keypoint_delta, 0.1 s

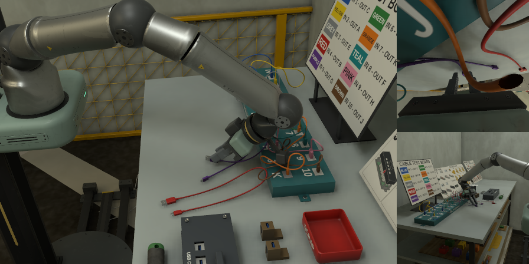R 16 630 845, -64 71 31, -44 0 -90, 22. Camera 656, -3 55 83, 100 5 0

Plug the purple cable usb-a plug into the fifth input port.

R500500500498499496502499504
